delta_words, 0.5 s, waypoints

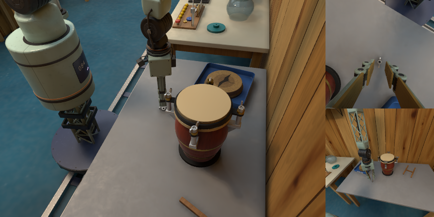R -48 713 755, -1 100 -1, -7 1 100, 36. Base. Camera 1470, -5 72 70, 100 7 0

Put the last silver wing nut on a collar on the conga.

R down 39 cw 1 B500500500
